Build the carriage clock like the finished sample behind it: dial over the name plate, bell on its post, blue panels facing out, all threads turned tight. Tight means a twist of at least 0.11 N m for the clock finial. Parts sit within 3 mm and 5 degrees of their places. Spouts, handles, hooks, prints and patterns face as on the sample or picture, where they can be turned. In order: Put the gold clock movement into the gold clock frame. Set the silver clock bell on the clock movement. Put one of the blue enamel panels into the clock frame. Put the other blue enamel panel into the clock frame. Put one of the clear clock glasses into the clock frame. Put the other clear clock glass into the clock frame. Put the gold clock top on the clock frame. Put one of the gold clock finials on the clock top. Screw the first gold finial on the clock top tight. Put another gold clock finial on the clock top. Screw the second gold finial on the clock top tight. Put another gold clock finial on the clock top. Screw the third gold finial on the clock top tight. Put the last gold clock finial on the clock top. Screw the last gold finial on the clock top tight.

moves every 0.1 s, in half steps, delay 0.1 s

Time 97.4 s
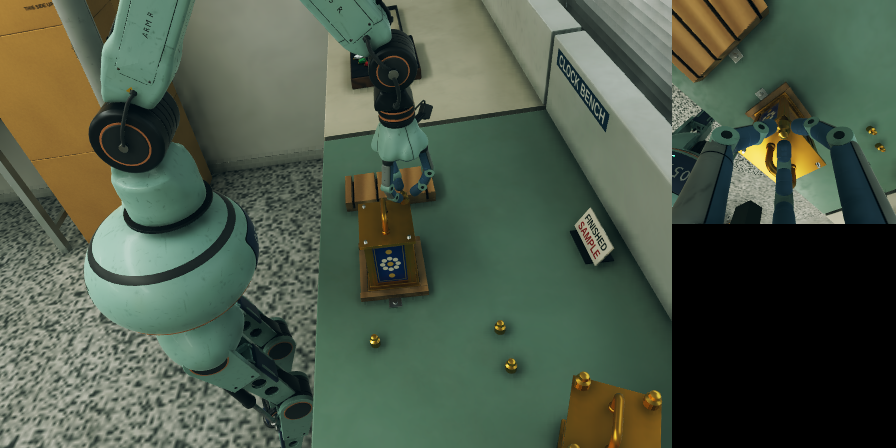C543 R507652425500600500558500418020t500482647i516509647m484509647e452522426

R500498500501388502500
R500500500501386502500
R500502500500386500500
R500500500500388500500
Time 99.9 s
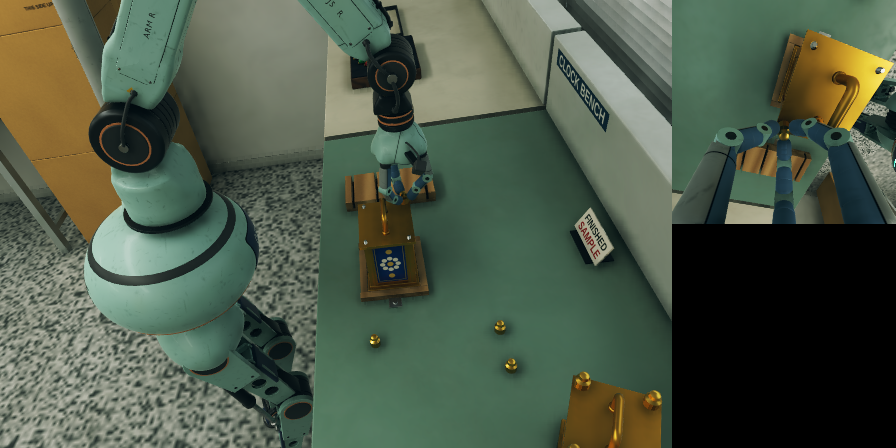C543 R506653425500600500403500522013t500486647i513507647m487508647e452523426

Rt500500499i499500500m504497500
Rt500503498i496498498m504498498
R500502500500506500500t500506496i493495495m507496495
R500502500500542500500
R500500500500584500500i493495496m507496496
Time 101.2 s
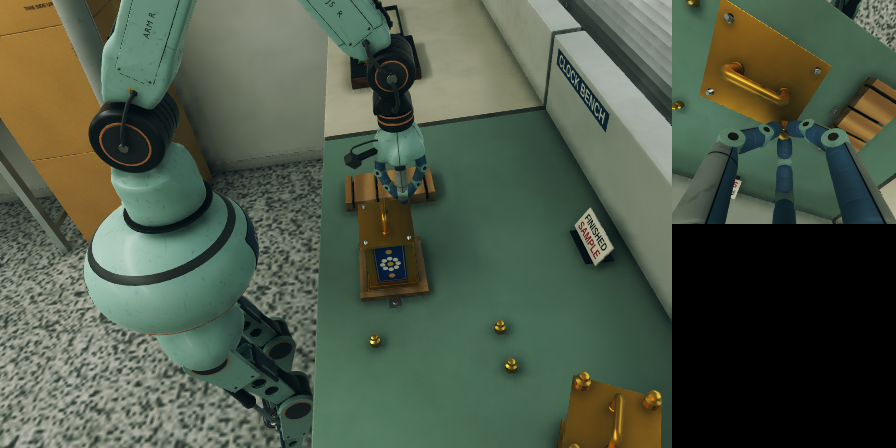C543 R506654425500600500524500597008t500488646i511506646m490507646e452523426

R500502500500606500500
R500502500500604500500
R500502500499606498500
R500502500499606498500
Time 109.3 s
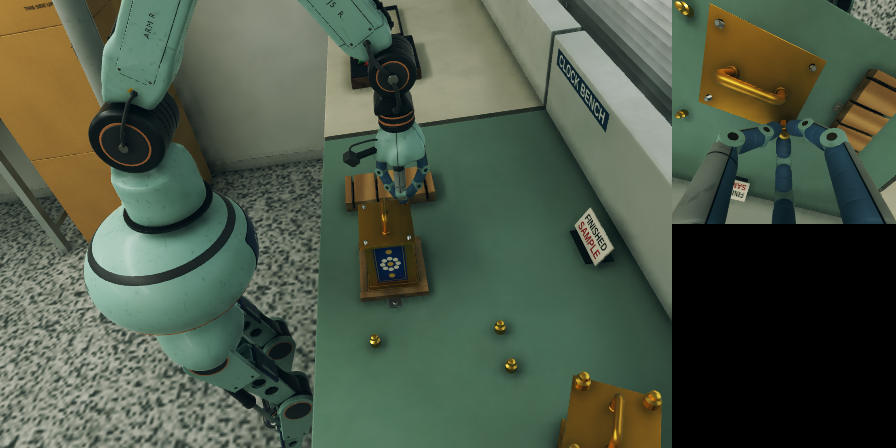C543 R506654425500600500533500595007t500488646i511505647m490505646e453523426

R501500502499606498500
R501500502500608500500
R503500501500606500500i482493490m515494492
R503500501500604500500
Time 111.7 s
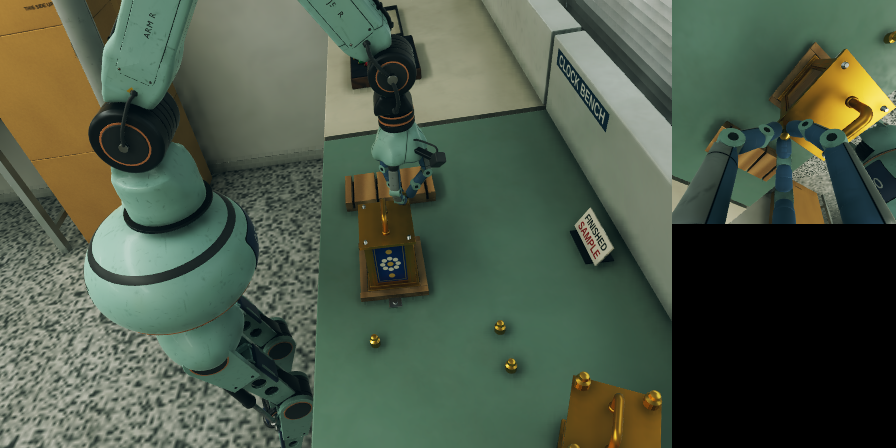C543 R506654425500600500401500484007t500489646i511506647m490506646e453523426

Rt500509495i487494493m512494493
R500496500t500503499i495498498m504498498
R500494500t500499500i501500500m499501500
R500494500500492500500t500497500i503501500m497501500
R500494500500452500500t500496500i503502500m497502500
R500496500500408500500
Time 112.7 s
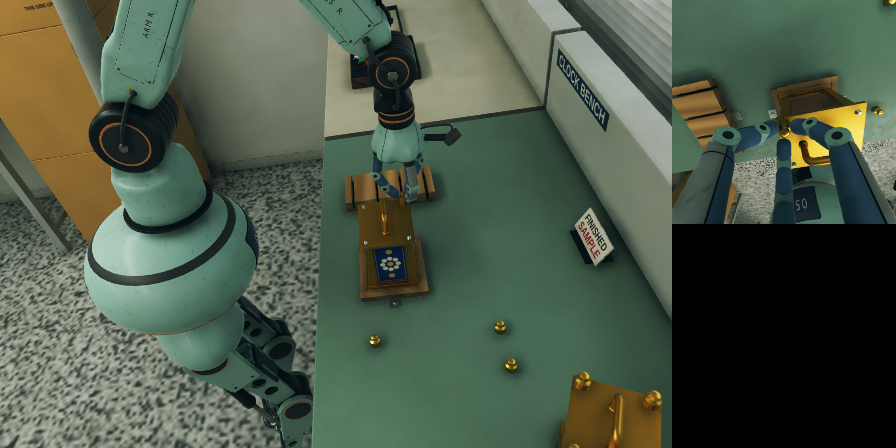C543 R506652425500600500451500413018t500484646i516509647m485508647e452522426

R500500500501386502500t500499501
R500500500501384502500
R500500500500384500500
R500500500502384499500
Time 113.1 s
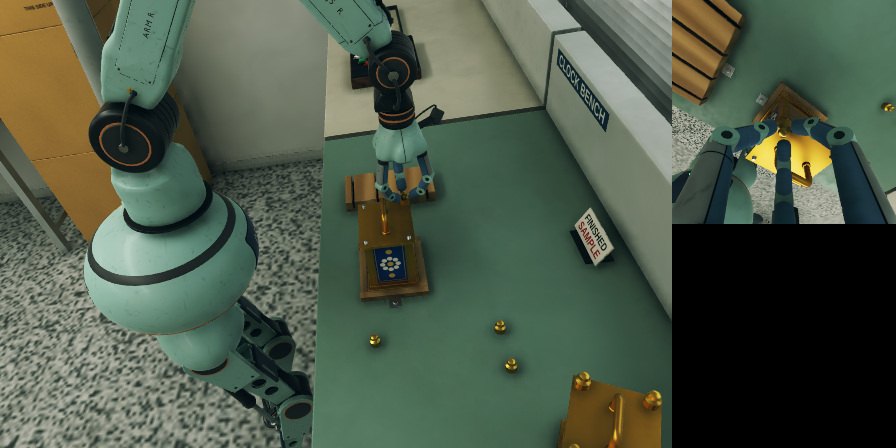C543 R506652425500600500534500406020t500482647i516509646m484509647e452522426

R500500500501384502500
R500500500501384502500
R500500500500382500500
R500500500500384500500
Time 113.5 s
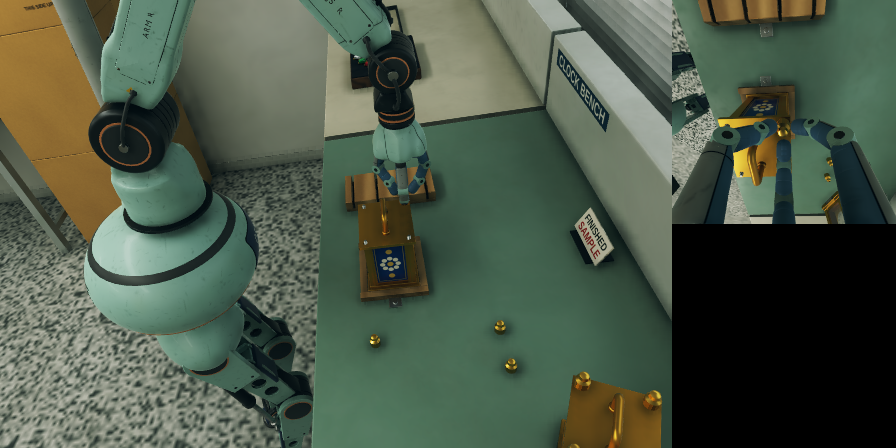C543 R506652425500600500594500465020t500482647i516509646m484509647e452522426

R500500500501384502500
R500500500501382502500
R500500500500382500500
R500500500500386500500
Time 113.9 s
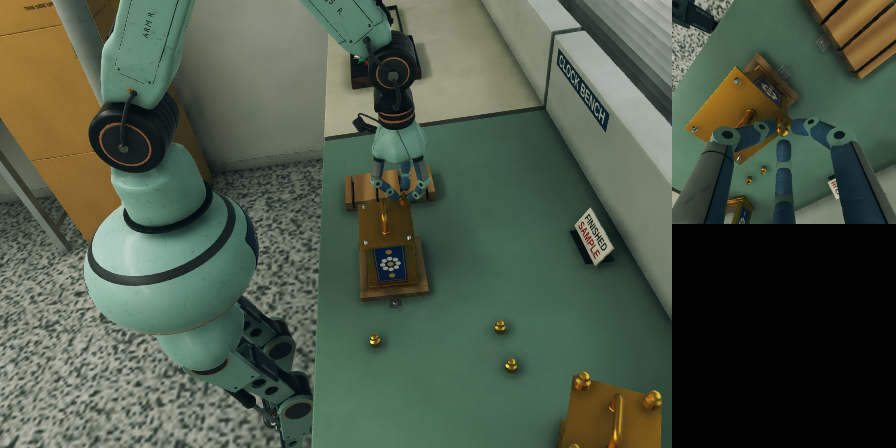C543 R506652425500600500588500548020t500482647i516509646m484509647e452522426

R500500500501384502500
R500500500501386502500
R500500500500384500500
R500500500502384499500
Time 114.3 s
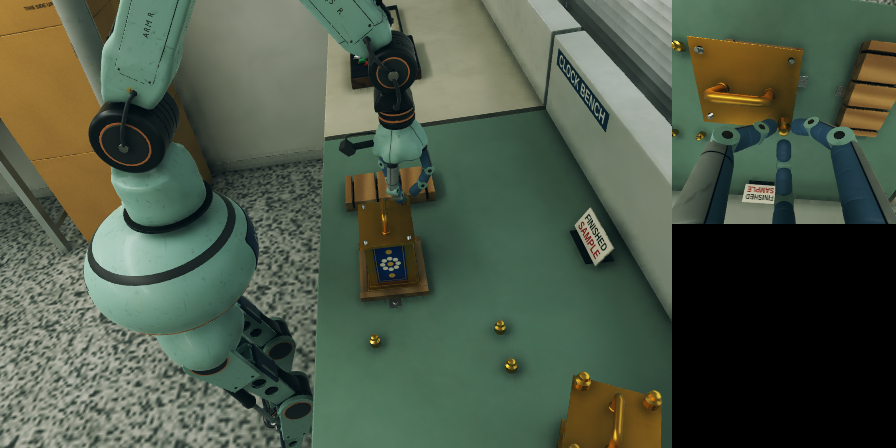C543 R506652425500600500521500598020t500482647i516509646m484509647e452522426

R500502500500382500500
R498506501500384500500
R498508501501382502500
R497506499501392502500
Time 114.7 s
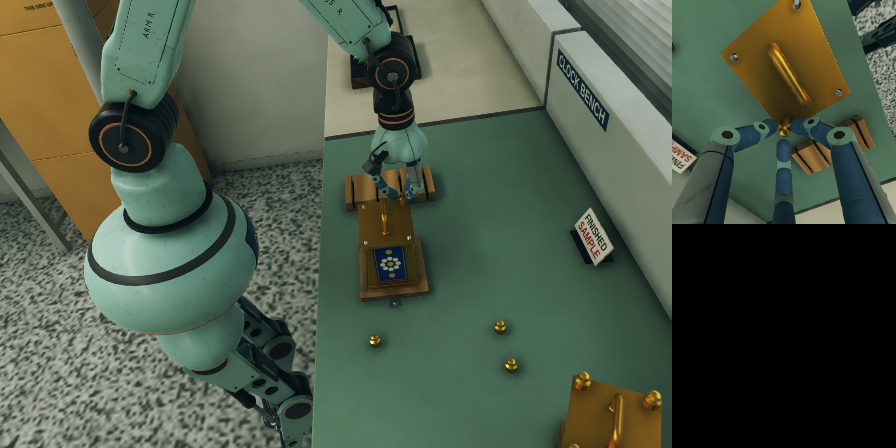C543 R506653425500600500438500579020t500482647i516509646m484509647e453523426

R499504498500434500500
R499502498500476500500
hold
Ri504500502
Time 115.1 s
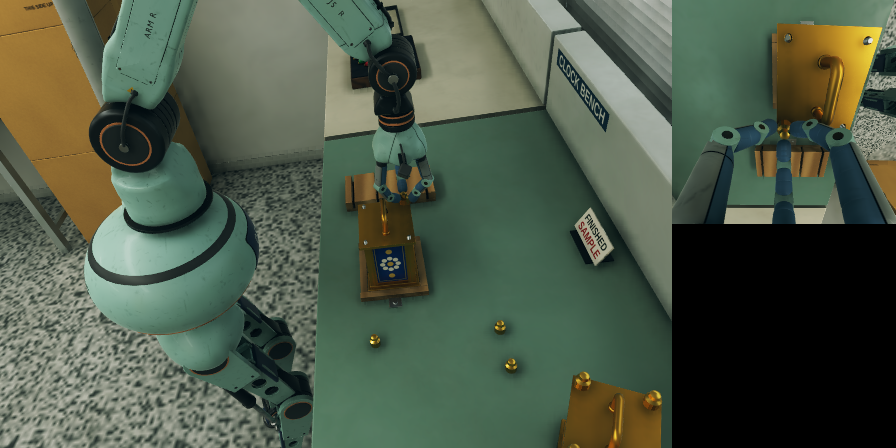C543 R506654425500600500412500547018t500482647i513509645m484509647e453523426

Rt500506500i499498502m504498500
Ri499498501
Rt500506499i496498500m504498500
Rt500501500i495497500m504497500
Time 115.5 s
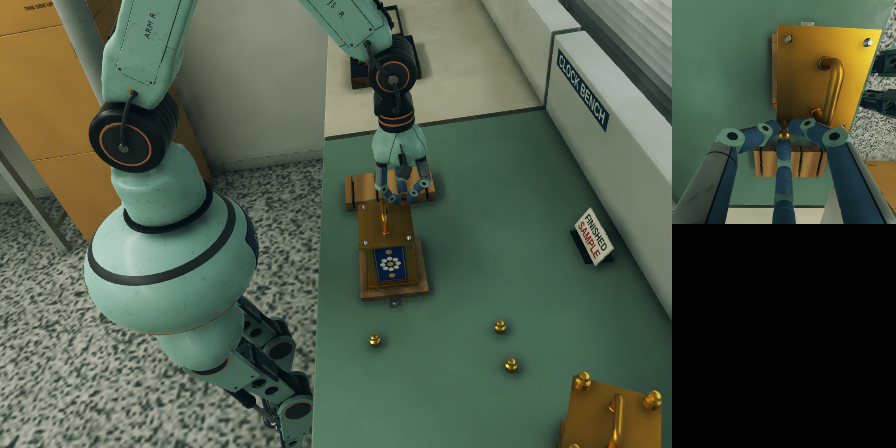C543 R506654425500600500412500547012t500487647i512507647m487507647e453523426

Rt500502499i499499499m501499499
Rt500507497i493496496m507496496
R501502502500508500500
R500500500500546500500t500508496i492496495m508496496
R500500500499586498500t500508496i491495495
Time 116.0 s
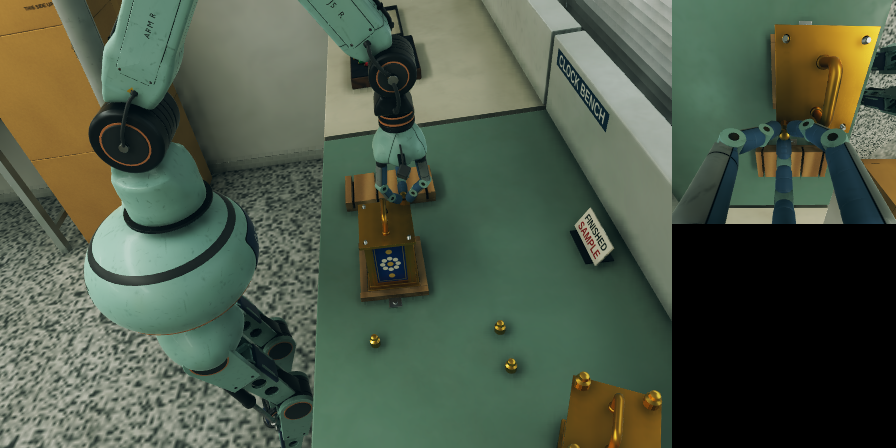C543 R506654425500600500419500559009t500488647i511506647m489507646e453523426

R498500501499606498500t500509496i490495495m509495496
R498500501500608500500t500509496i489494494m510494495
R500500500500608500500t500510495i488494493m510493494
R500500500500608500500t500511494i487493492m511493493
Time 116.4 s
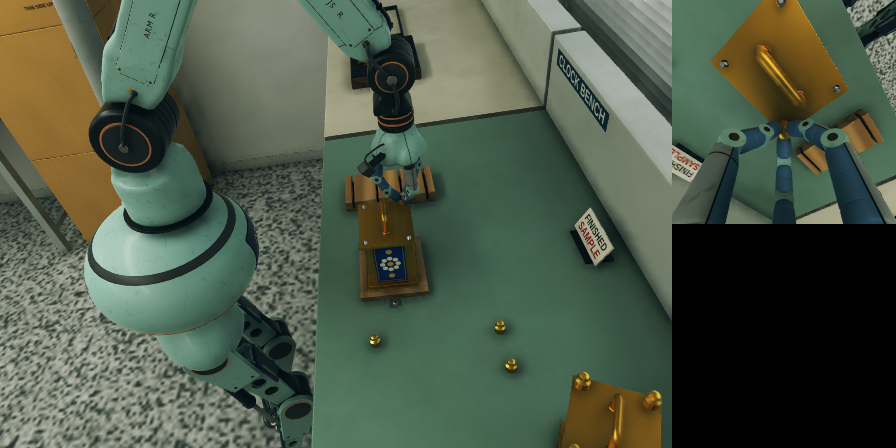C543 R506654425500600500485500599008t500488647i511506646m489506646e453523426

R501500502500608500500t500512494i486493492m512492493
R501500502500608500500t500513494i485492491m513492492
R501500502498608501500t500514493i484492490m514492491
R499500503498606501500
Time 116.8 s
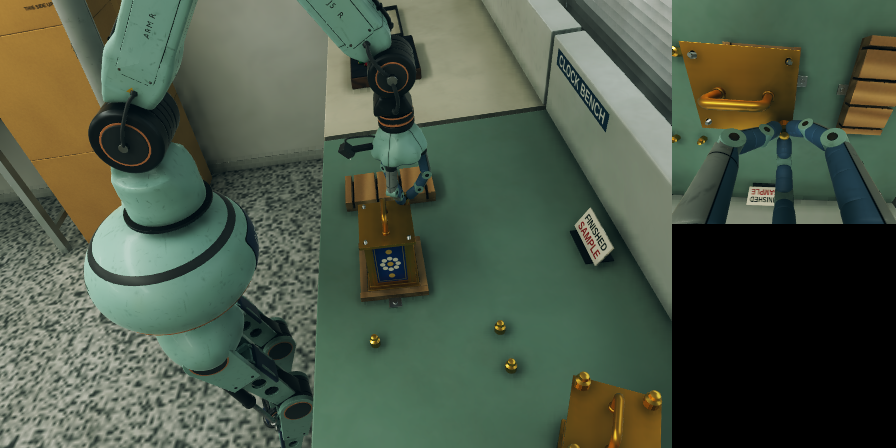C543 R506654425500600500562500579008t500488647i511504646m491507646e453523426

R499500503499594498500i483493490m512490492
R500500500499582498500i483496491m511488492
R501500502500572500500
R501500502500568500500t500511494i484499493m508487494
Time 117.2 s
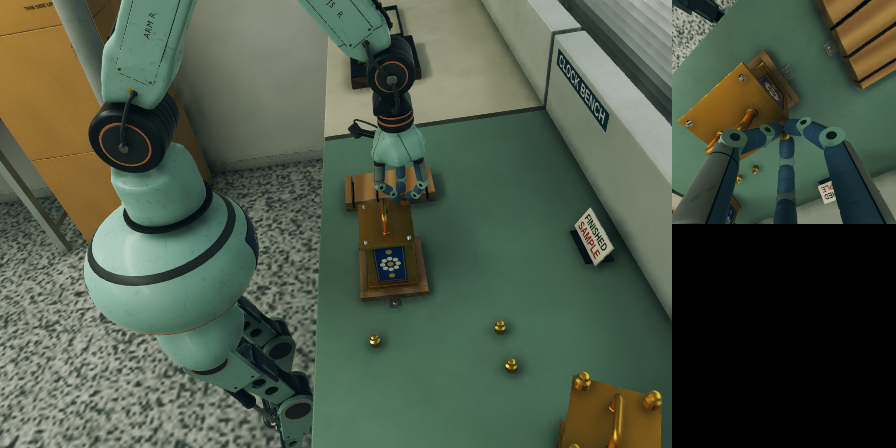C543 R506654425500600500596500527007t500489647i511502645m492509645e453523426

R501500502500562500500t500512493i482499492m509485492
R500502500500554500500t500513493i482498491
R502502499500534500500m511485491
Ri483499491m510485491
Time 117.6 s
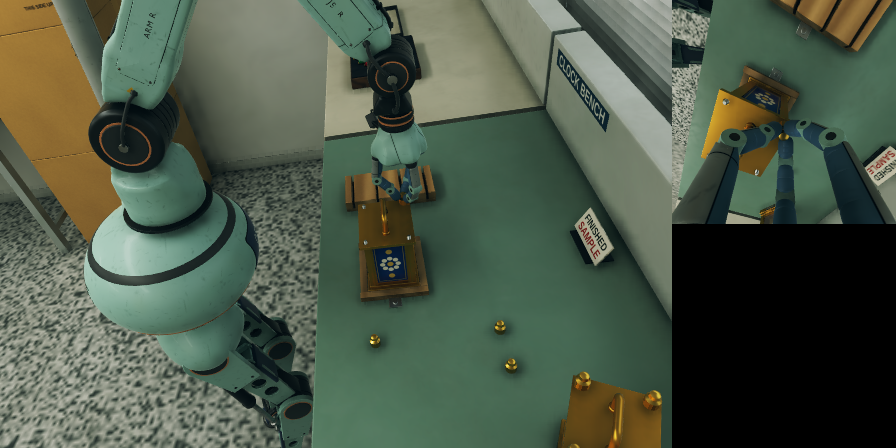C543 R506654425500600500599500490007t500489647i510502646m491508646e453523426

hold
hold
R500500500t500507497i491499496m506493496
R500498500t500501500i500499500m500501500
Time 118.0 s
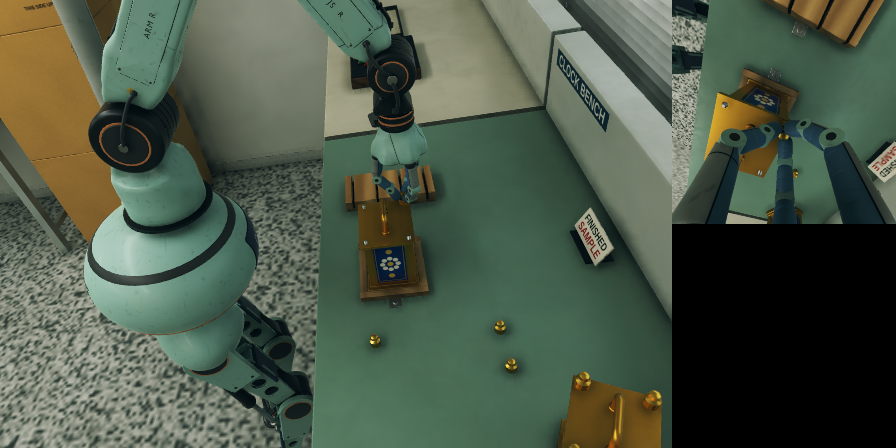C543 R506654425500600500599500489006t500489647i510503646m491507646e453523426

Rt500498500i502501500m498502500
Rt500496500i503502500m497502500
R501500497t500491499i507506500m492503500
R500502496t500491499i507507500m492503500
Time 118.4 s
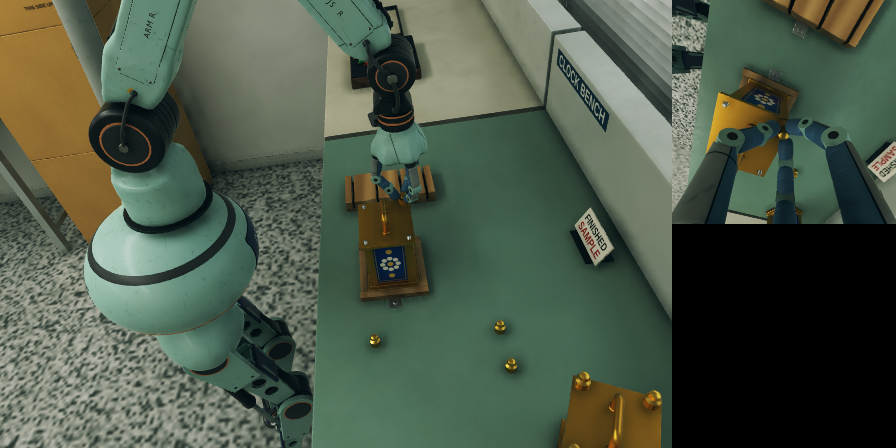C543 R506654425500600500599500489015t500484647i514505646m487510646e453523426

R499510498500498500500t500495500i505506501m495501501
R500514500i502503501
R500510500
R500504500
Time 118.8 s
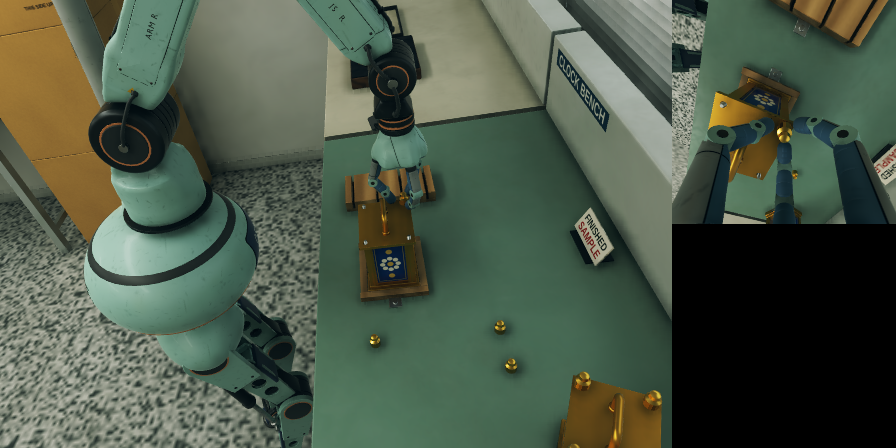C543 R506656425500600500599500490027t500479647i519510647m482511647e454524426

hold
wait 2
Rt500506500i495498500m504497500
hold
Rt500506500i495498500m505497500
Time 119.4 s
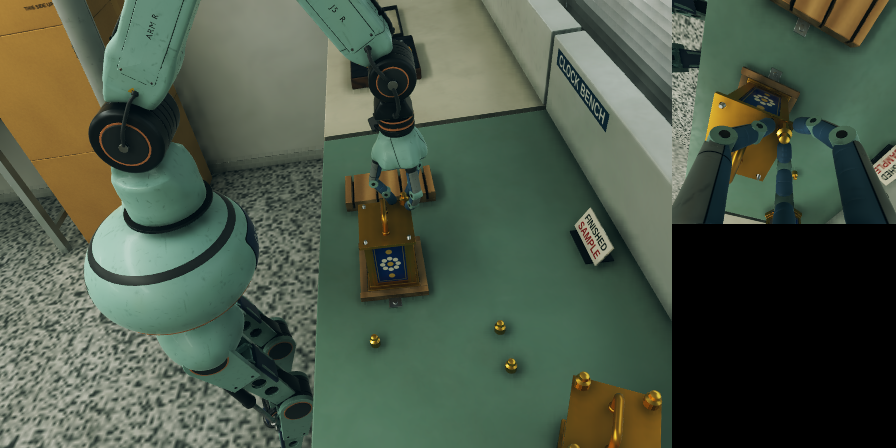C543 R506656425500600500599500490020t500483647i516509647m484509647e454524426

Rt500506500i495497500m505497500
Rt500506500i495497500m505497500
Rt500501499i499499499m503498499
Rt500510494i487492492m513493492
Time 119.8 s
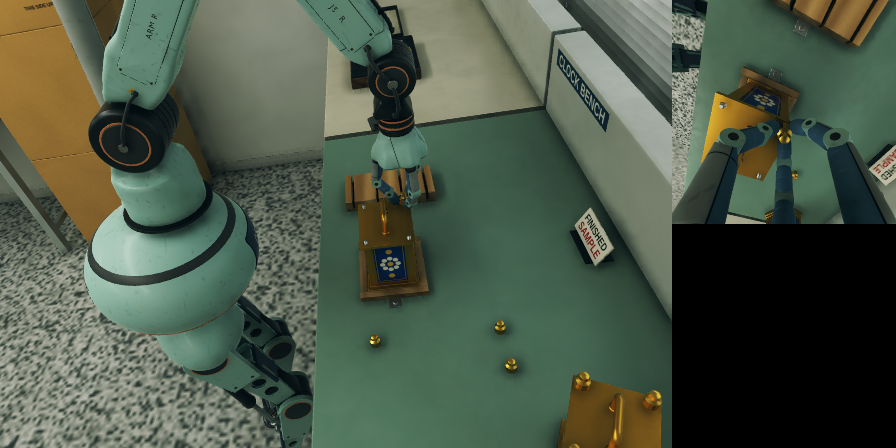C543 R506656425500600500599500490014t500486648i514508648m487508648e454524426

Rt500519488i476486483m523487483
R500500500500506500500t500525484i469482475m529483476
R500500500499526498500i471482478m527483478
R500498500499546498500i472482478
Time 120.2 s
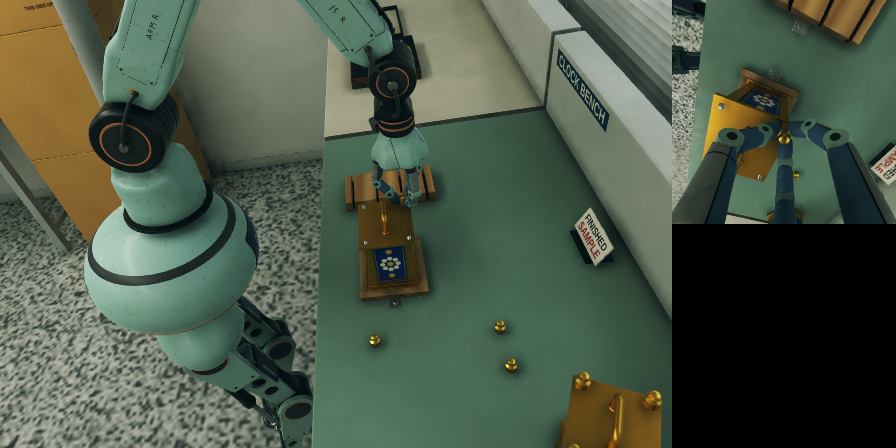C543 R506656425500600500598500482010t500487646i512508646m491508646e454524426

R500498500500552500500m525481479
R500498500500550500500t500524486i471484478
R501498502500546500500m522479480
R501498502500542500500
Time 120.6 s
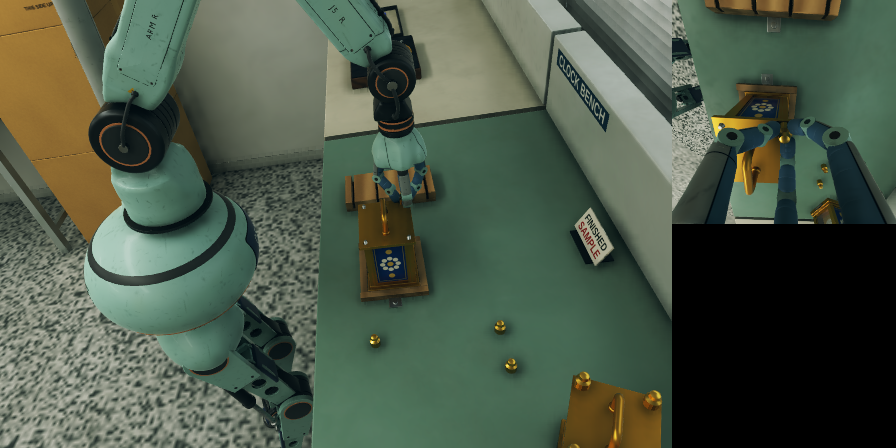C543 R506656425500600500585500447010t500487646i514505646m493510645e454524426

R501498502500530500500i469487478m520477480
R501498502499518498500
R500500500500496500500i468489478m518475481
hold
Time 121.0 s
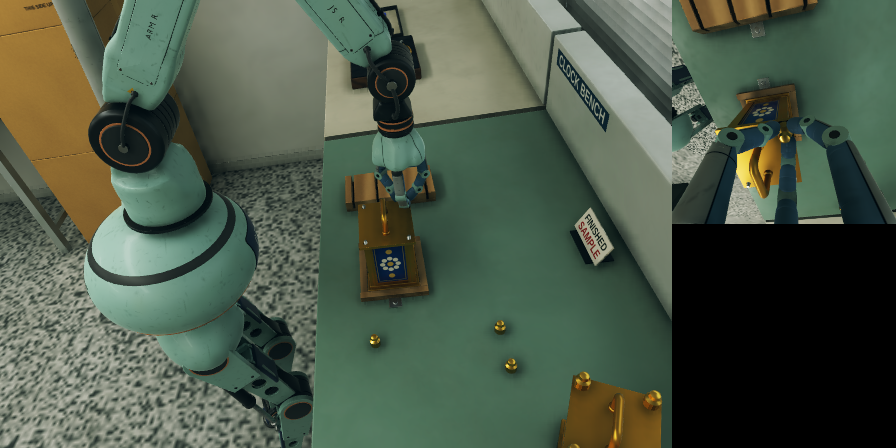C543 R506656424500600500578500437011t500487646i515504646m493510645e454524426

R501500502
hold
Rt501524485i467489477m518475480
Rt501517491i478491487m515484488
Rt500504499i494498498m506500498
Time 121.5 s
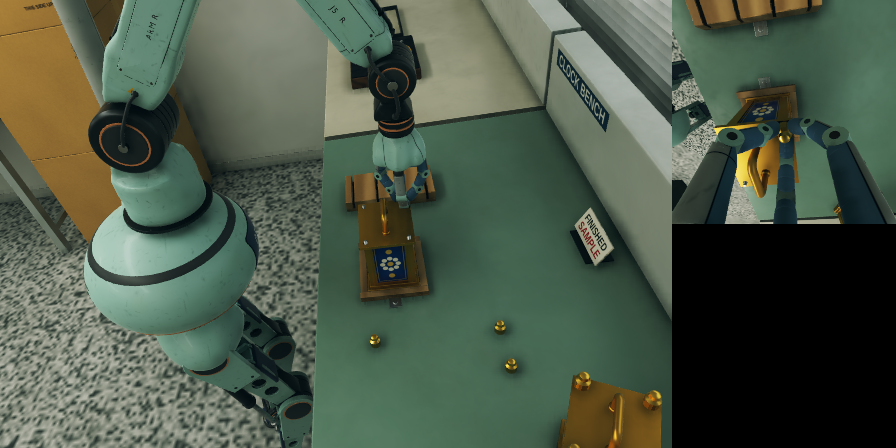C543 R506656425499600500579501439010t500488646i514506646m489499644e454524426

Rt500496501i502499500m498514505
Rt500494501i504499500m496515505
Rt500492500i506501499m493517505
Ri505503499m492516503
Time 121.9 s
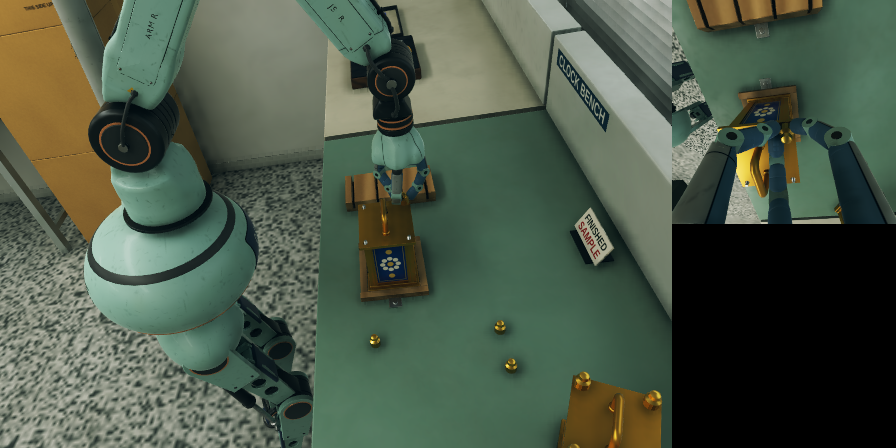C543 R506656425499600500579500439015t500484647i517507647m487501645e454524426

Rt500496500i503504500m493511501
Ri500502500m496504501
R499494498m499499500
R499476498
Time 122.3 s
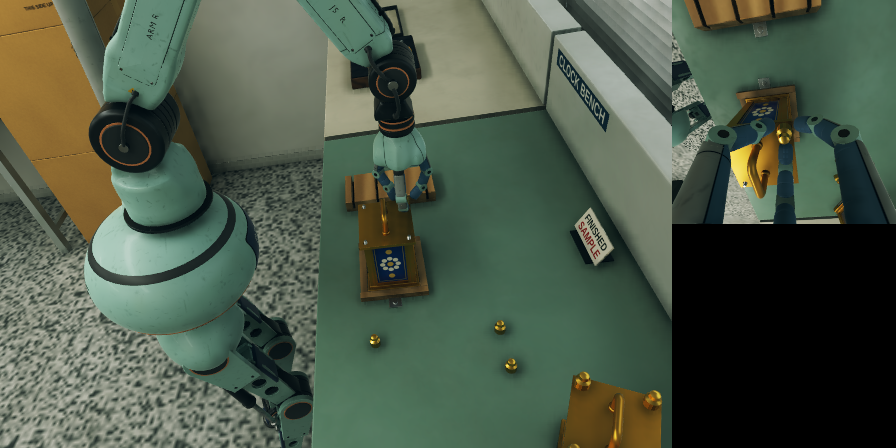C543 R506656425500600500579500439028t500479647i520510646m481513647e454524426

R498454497500496500500i499500500
R494434485500486500500
R488430467500470500500
R479442438500448500500
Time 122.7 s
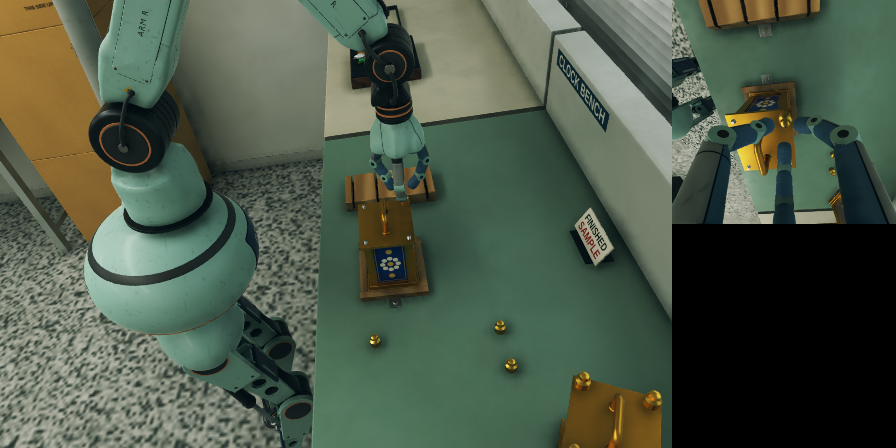C543 R505645422500600500583500445027t500479647i519510646m482511646e444518425

R469466417501428502500
R466490404501416502500
R465510402498414501500
R465528402498414501500
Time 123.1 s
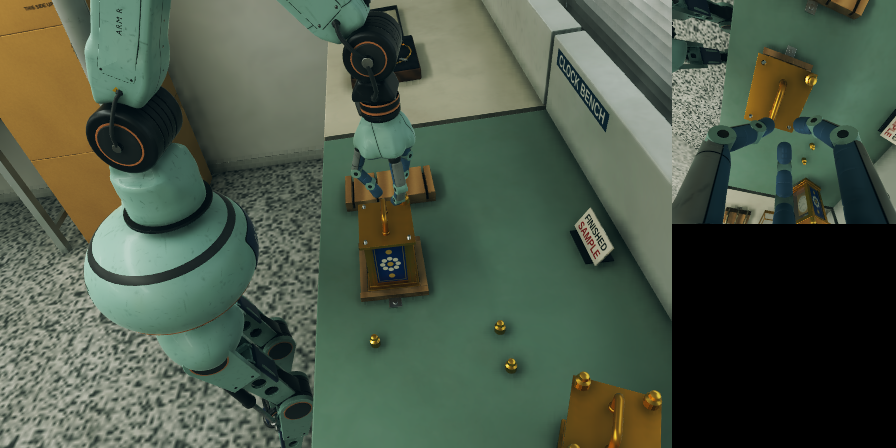C543 R498639404500600501600500496027t500479647i519510646m482511646e439515418

R464542405500416500500
R466556409500420500500
R469568414498424501500
R472582424498432501500
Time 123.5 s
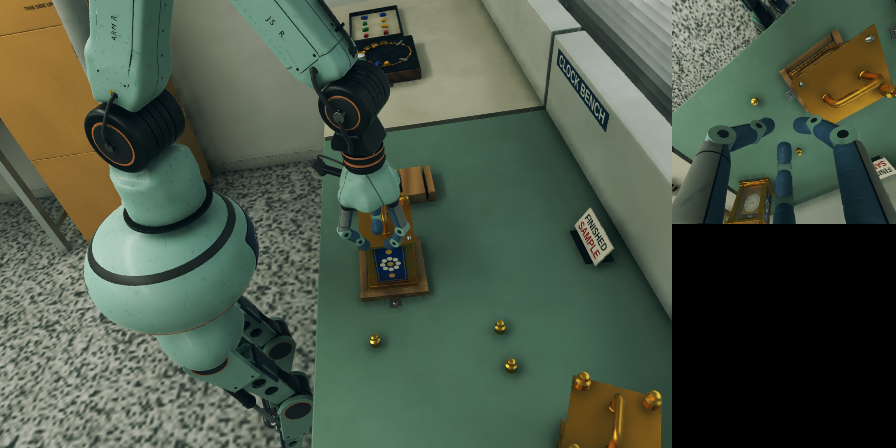C543 R491649384500600501584499555027t500479647i519510646m482511646e444519407

R479590438497446499500
R484594456497460499500
R489586472500474500500
R494570485500486500500
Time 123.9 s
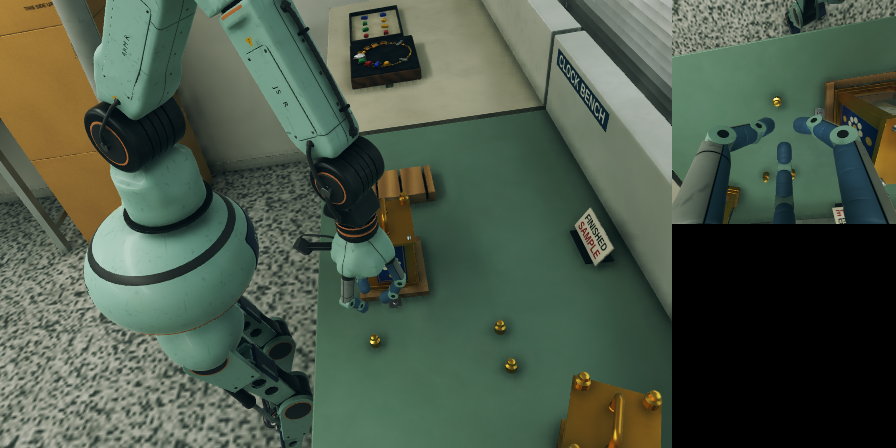C543 R487667372500600500559500581027t500479647i519510646m482511646e455530395

R497548495
R498528501
R498516501
R500506500
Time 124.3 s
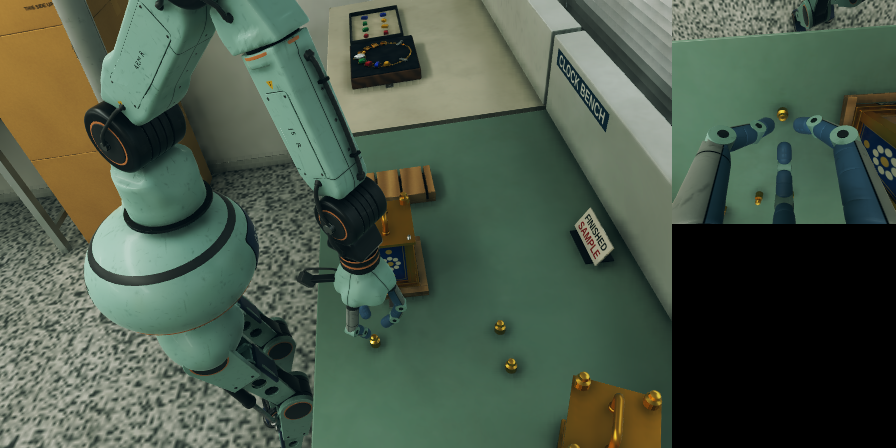C543 R486677370500600500556500583027t500479647i519510646m482511646e459535392

hold
hold
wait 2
R499516498t500499500i500501500m499500500
R498532497
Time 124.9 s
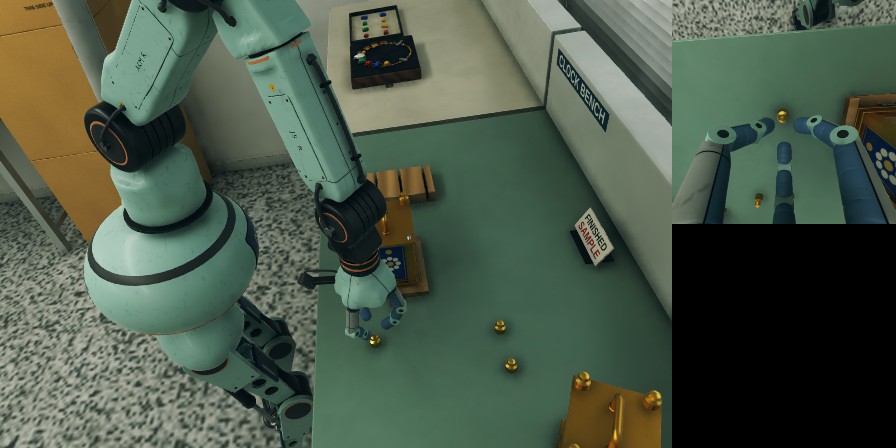C543 R487677370500600500556500583027t500479647i519510646m482511646e459536391

R498538497
R500534500
R500526500
R500514500
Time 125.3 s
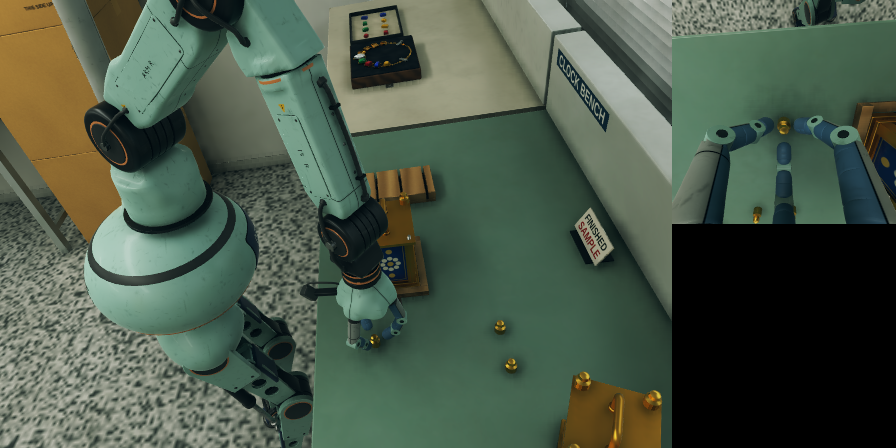C543 R486685370500600500556500583028t500478647i519511646m481511647e463541389

R500506500
hold
hold
hold
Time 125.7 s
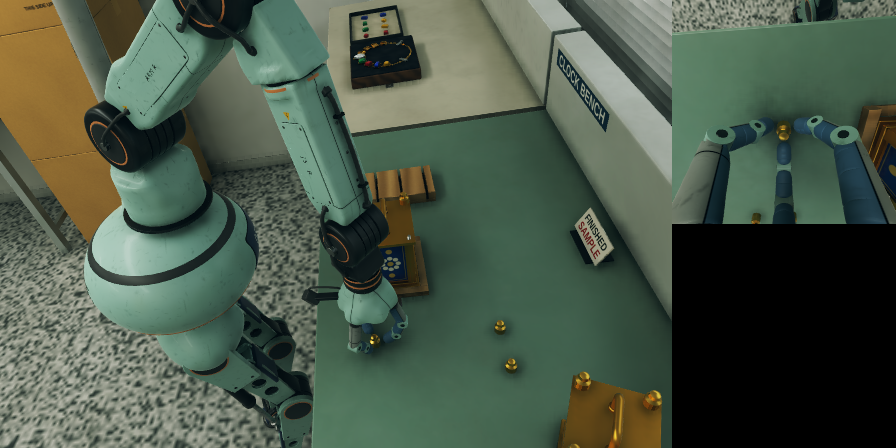C543 R486686370500600500556500583028t500478647i519511646m481511647e464542388

hold
Rt500505500i496498500m504498500
hold
Rt500505500i496497500m504498500
Rt500505500i496497500m504497500
Rt500505500i496497500m504497500
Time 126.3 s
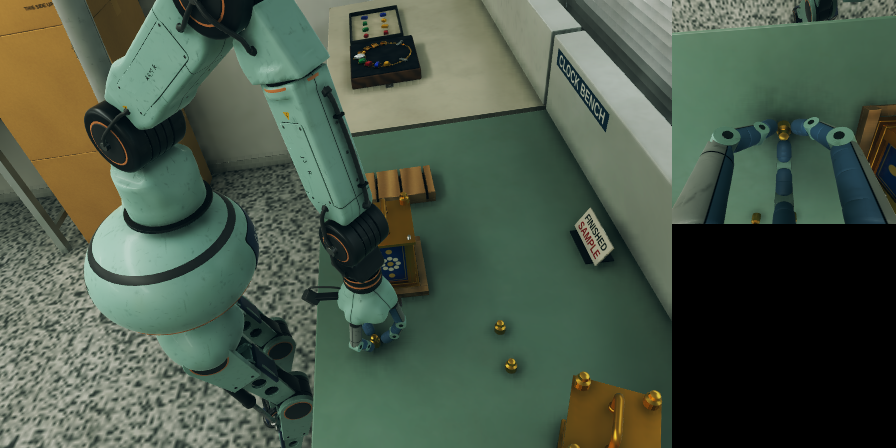C543 R486686370500600500556500583018t500484647i515508647m485509647e464542388

Rt500505500i496498500m504497500
Rt500506500i496498500m505497500
Rt500502499i498499499m502499499
Rt500504497i494496496m506497496
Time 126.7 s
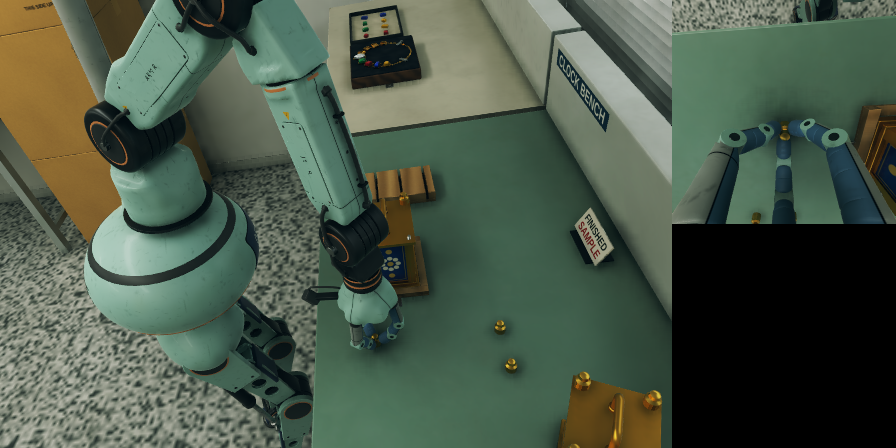C543 R486686370500600500556500583011t500488648i512507647m488507647e464542388

Rt500505496i492495495m507496495
R500492500
R500478500t500506497i492495495m507497496
R501456506500492500500t500506497i491495495m508496496
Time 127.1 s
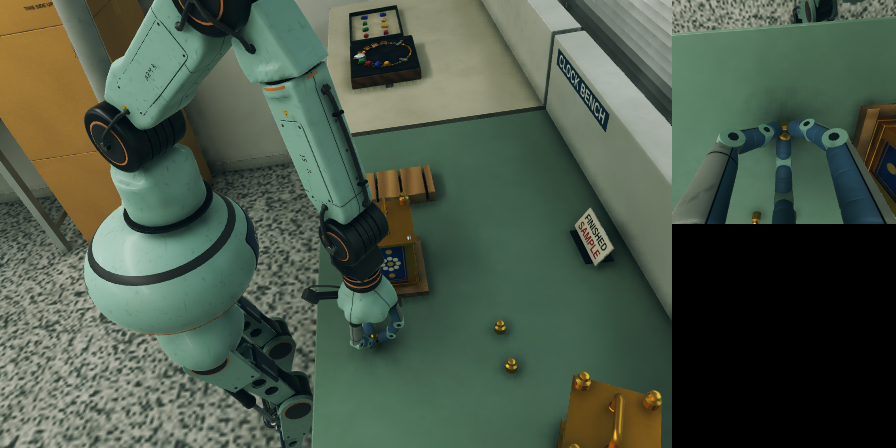C543 R486684370500600500556500583009t500489646i512506646m489506646e463540389

R500430516500476500500t500507496i489494494m509496495
R502414531500454500500m510495495
R500410548500432500500
R500414557501418502500
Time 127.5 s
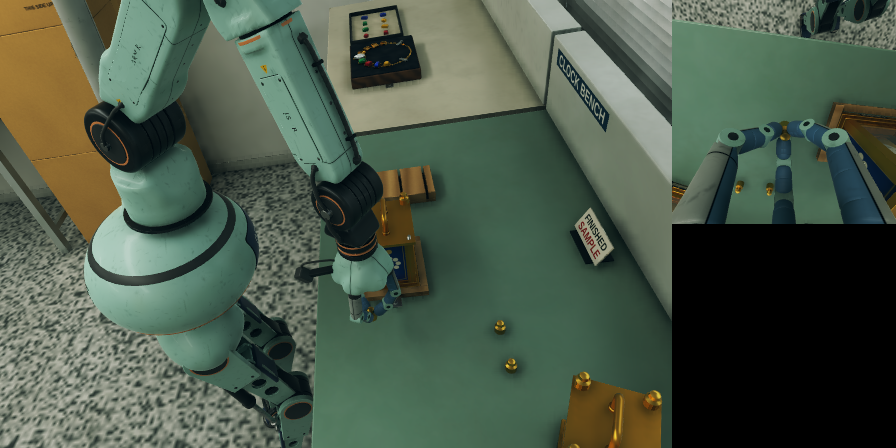C543 R486667376501600500527500596008t500489645i511506646m489506646e453527399

R502420561501412502500
R502432561501412502500
R501438562501410502500
R502446561502410499500
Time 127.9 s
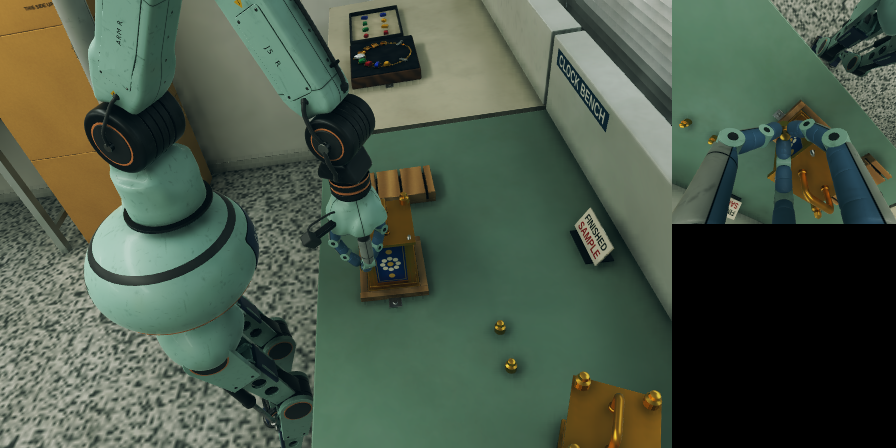C543 R486652390500600499461501592008t500489645i511506646m489506646e442517411

R501456559502414499500
R502470552501424502500
R501488538501444502500
R501502522503466501500
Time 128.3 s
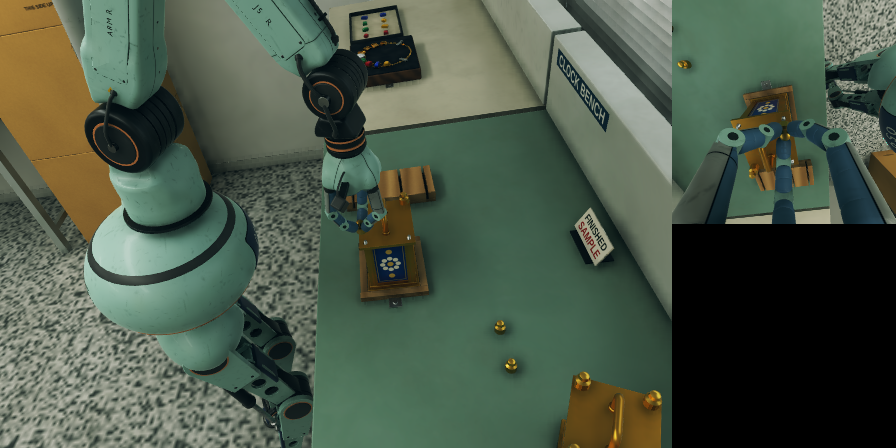C543 R487645401500600499419500558008t500489645i511506646m489506646e436514418

R500510509
R500510500
hold
R500502500500500500500t500507497m510496495
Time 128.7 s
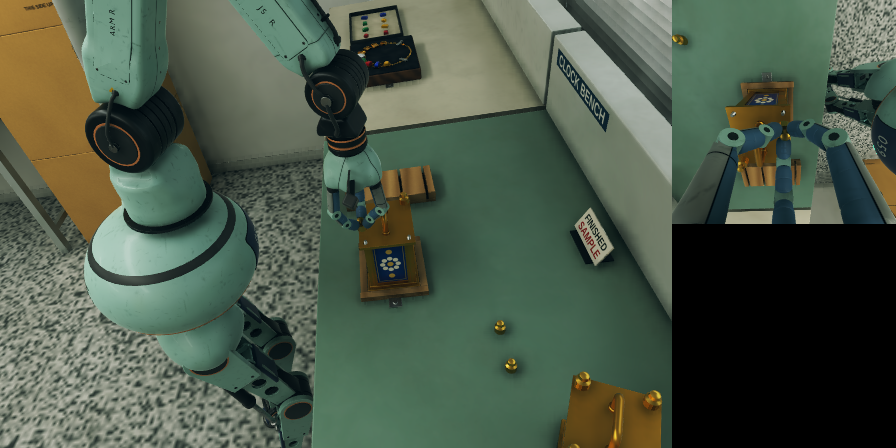C543 R487647402500600500415500553008t500489645i511506646m489506646e437514417

hold
R500500500
hold
hold
R501512495
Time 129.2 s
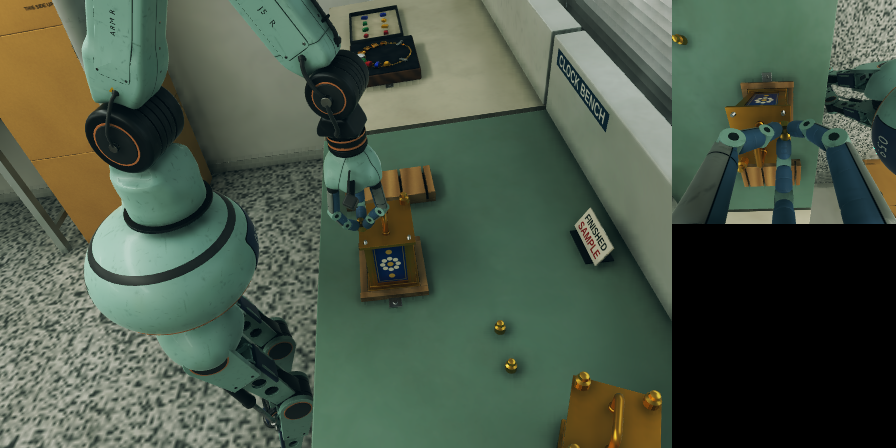C543 R487647402500600500415500553008t500489646i511506646m489506646e437514417

R502524492
R503526494
R501522497499500498500
R500514500
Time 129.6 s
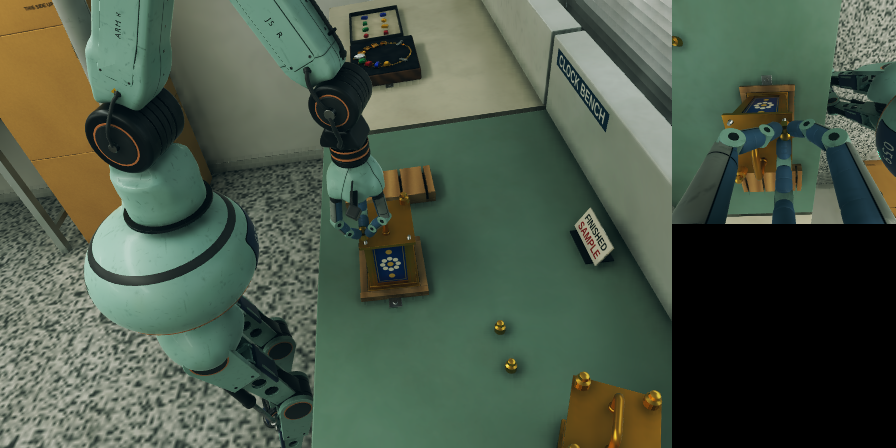C543 R487652401500600500415500553008t500489646i511506646m489506646e442517416

R500508500
R500504496i488493493m510497495
R499504494
R499504498
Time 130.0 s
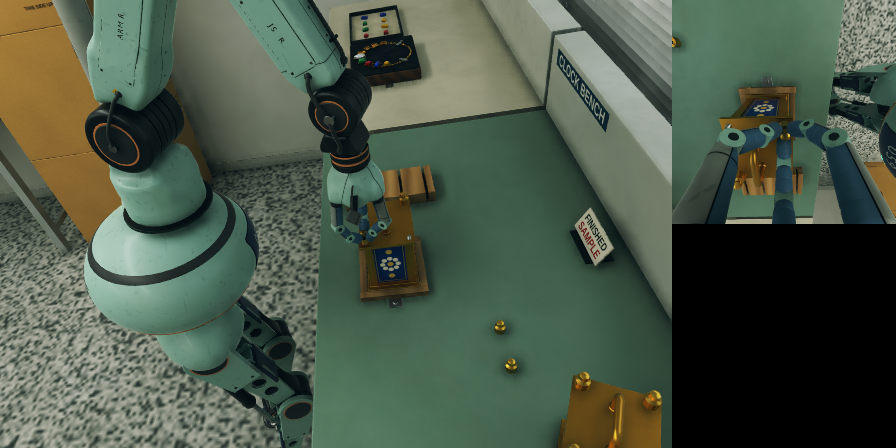C543 R487653400501600500415501553008t500489646i511506646m489506645e443517415

R500504500
R500504500
hold
hold
Ri490495494m509496496
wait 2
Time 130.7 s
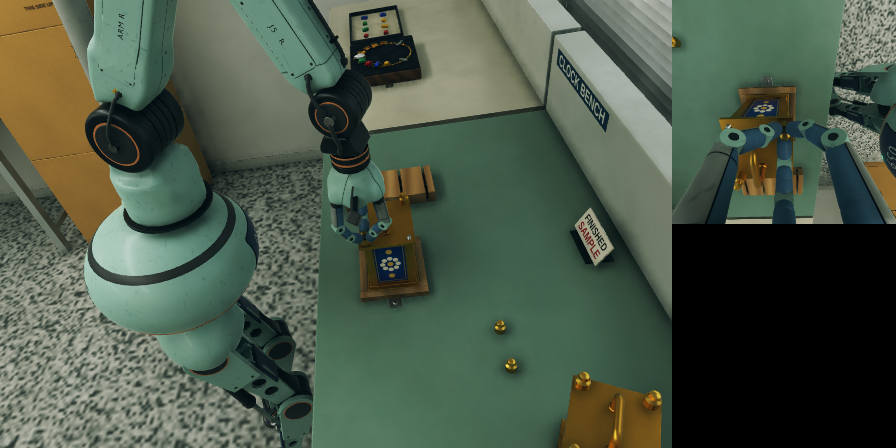C543 R487653400501600500415501553008t500489646i511505645m489507645e443517415

R500504500500544500500t501510495i486493491m514493493
R500504500500588500500i485492491m515493492
R500502500500602500500i484493491m514491492
R500502500498606501500t501510495i483495491
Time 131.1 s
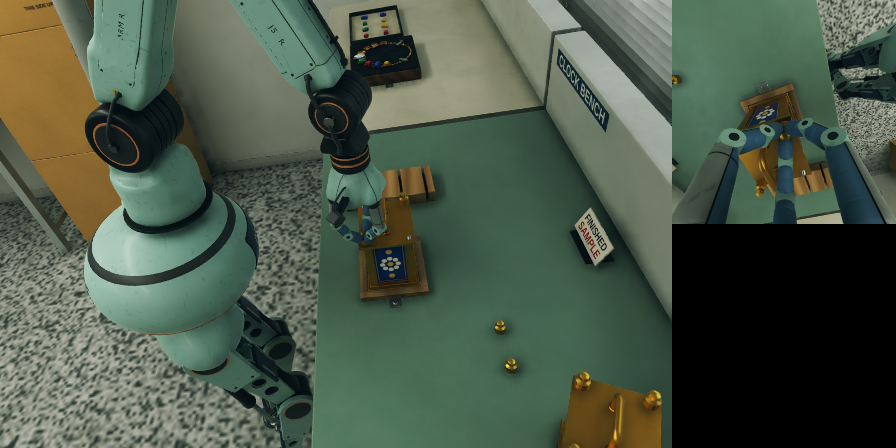C543 R487653400501600500451500587007t500489646i511503645m491508645e443517415

R500504500498606501500
R500504500500606500500i482496490m512489492
R500502500499608498500
R500502500500608500500
